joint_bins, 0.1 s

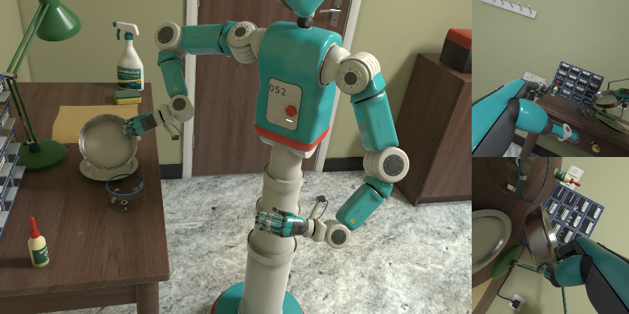R joints 51 83 -100 125 -16 -85 59, 259 -362 147, 7 -86 -51, 100 6 2, 0, tips 9 22 82, 14 29 81, 3 31 80, -8 31 81, -17 33 73. L joints 5 38 -44 70 -1 60 101, 256 82 98, -4 -100 -4, -94 5 -34, 63, tips 10 8 81, 14 -69 82, 3 -70 83, -8 -70 80, -19 -69 68. Torso joints 405. Camera 979 404 724, -74 -43 -52, -55 83 8

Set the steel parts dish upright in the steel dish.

124 128 127 124 125 129 146 0 128 128 128 128 128 128 128 127 127 128 128 128 128 128 128 128 128 128 128 128 128 128 255 128 128 128 128 128 128 128 128 128 128 128 128 128 128 128 128
